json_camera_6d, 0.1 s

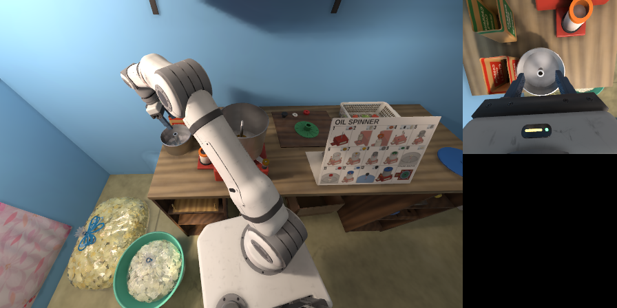R -276 -149 767, 30 57 77, 2 80 -60, 64. Base. Camera 689, 0 -60 -80
{"arm": {"position": [-0.276, -0.149, 0.767], "rotation": [0.954, -0.198, -0.226, 0.024, 0.800, -0.600], "gripper": 0.064}, "base": [0.000, 0.000, 0.000]}

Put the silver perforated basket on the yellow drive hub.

{"arm": {"position": [-0.281, -0.132, 0.793], "rotation": [0.955, -0.195, -0.223, 0.024, 0.802, -0.597], "gripper": 0.064}, "base": [0.000, 0.000, 0.000]}
